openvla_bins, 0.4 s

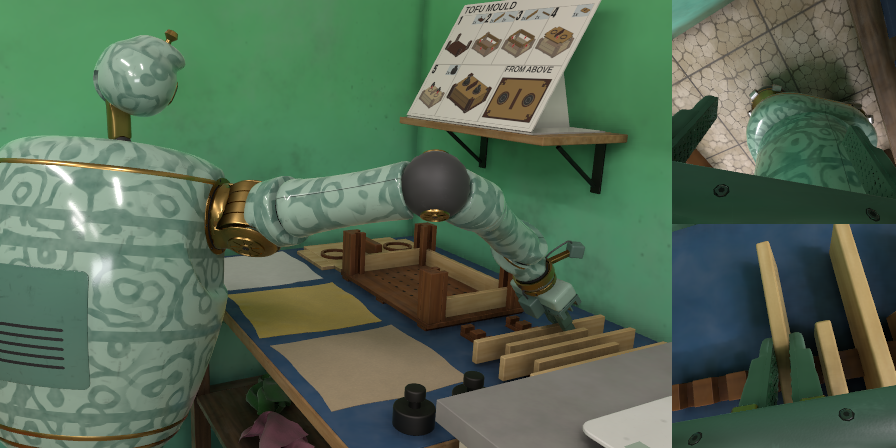R 415 188 1176, 53 72 46, 44 23 -87, 11. L -489 334 1420, -3 97 23, 97 8 -22, 110. Base. Camera 1307, 2 -97 -23

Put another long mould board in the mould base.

127 99 123 128 126 128 0 128 128 128 128 128 128 255 128 128 128
